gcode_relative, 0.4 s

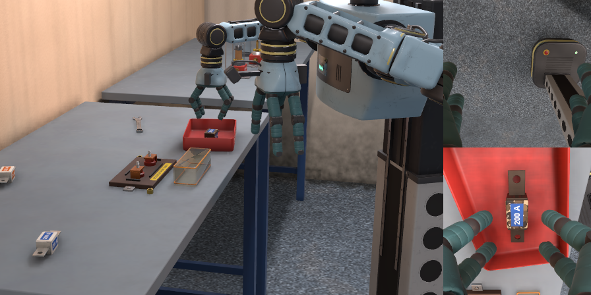R 291 -451 936, 0 0 -100, -89 45 0, 46, tips 19 -31 131, 19 31 131, -19 31 130, -19 -30 131. L 362 359 1106, 0 0 -100, 0 -100 0, 112, tips 19 66 131, 19 -66 131, -19 -66 131, -19 66 131. Base. Camera 741 1515 1466, -23 -93 -30, -97 24 0

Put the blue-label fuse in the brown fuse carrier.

T1 G91 G1 X-0.1 Y-0.5 Z4.6 A0.0 B0.0 C0.0 S46.6
